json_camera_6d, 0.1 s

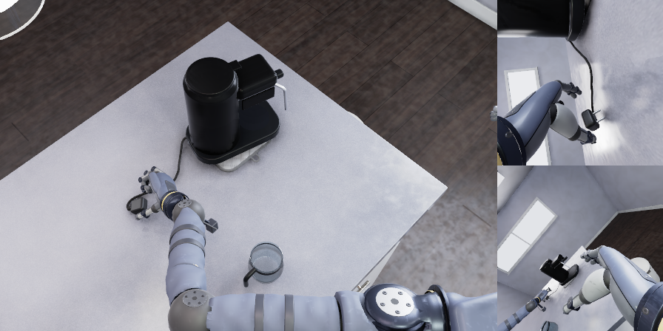R 550 -71 1151, -99 14 7, -8 -83 55, 96, tips 15 -12 123, 21 106 124, 4 106 125, -13 107 122, -28 104 102. L -264 79 1370, -77 27 58, -7 87 -49, 88, tips 15 5 124, 24 -98 125, 6 -98 125, -10 -40 66, -21 -39 59. Camera 1267, 1 -51 -86
{"right": {"position": [0.550, -0.071, 1.151], "rotation": [-0.135, -0.535, -0.834, -0.078, -0.834, 0.547], "gripper": 0.096, "thumb": [0.015, -0.012, 0.123], "index": [0.021, 0.106, 0.124], "middle": [0.004, 0.106, 0.125], "ring": [-0.013, 0.107, 0.122], "little": [-0.028, 0.104, 0.102]}, "left": {"position": [-0.264, 0.079, 1.370], "rotation": [0.640, 0.419, 0.644, -0.070, 0.867, -0.494], "gripper": 0.088, "thumb": [0.015, 0.005, 0.124], "index": [0.024, -0.098, 0.125], "middle": [0.006, -0.098, 0.125], "ring": [-0.010, -0.040, 0.066], "little": [-0.021, -0.039, 0.059]}}

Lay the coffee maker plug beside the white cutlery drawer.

{"right": {"position": [0.551, -0.071, 1.151], "rotation": [-0.135, -0.534, -0.834, -0.078, -0.834, 0.547], "gripper": 0.096, "thumb": [0.015, -0.012, 0.123], "index": [0.021, 0.106, 0.124], "middle": [0.004, 0.106, 0.125], "ring": [-0.013, 0.107, 0.122], "little": [-0.028, 0.104, 0.102]}, "left": {"position": [-0.250, 0.078, 1.335], "rotation": [0.640, 0.419, 0.644, -0.069, 0.866, -0.495], "gripper": 0.088, "thumb": [0.015, 0.004, 0.124], "index": [0.024, -0.098, 0.125], "middle": [0.006, -0.097, 0.125], "ring": [-0.010, -0.040, 0.066], "little": [-0.021, -0.039, 0.059]}}
